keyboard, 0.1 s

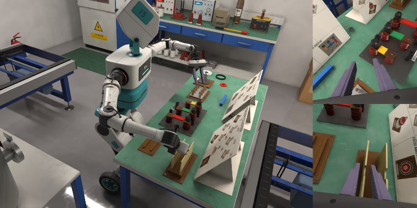R 171 864 868, 30 78 55, 88 0 -48, 26. L 360 786 1473, 18 72 -67, -96 0 -27, 43. Base. Camera 938, 3 56 83, 100 -6 0

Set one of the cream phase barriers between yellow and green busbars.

R> f1 x26
